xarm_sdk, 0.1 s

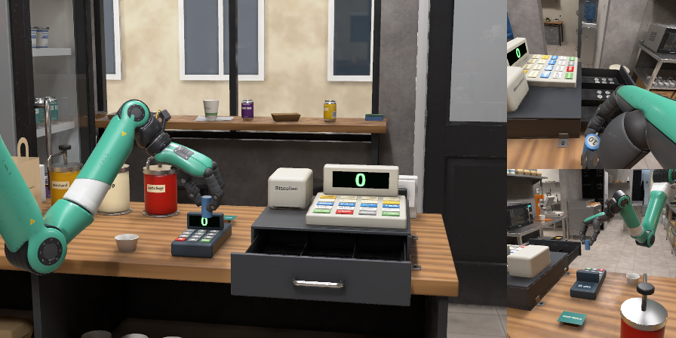R 453 463 148, 13 40 -91, 94 -33 -1, 19, tips 21 38 153, 30 78 155, 6 77 154. Camera 899 -1209 519, -19 97 -17, 98 19 0
arm.set_servo_cartesian([453.4, 463.0, 147.7, -179.3, -24.7, 70.3])
arm.set_gripper_position(133)
arm.move_thumb(21.3, 38.3, 152.7)
arm.move_index(30.2, 77.9, 154.7)
arm.move_middle(6.2, 76.6, 154.4)

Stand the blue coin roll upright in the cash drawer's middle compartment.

arm.set_servo_cartesian([503.6, 443.6, 148.5, -179.8, -24.7, 65.6])
arm.set_gripper_position(27)
arm.move_thumb(22.5, 50.9, 149.0)
arm.move_index(29.7, 69.0, 152.2)
arm.move_middle(6.4, 72.6, 153.0)
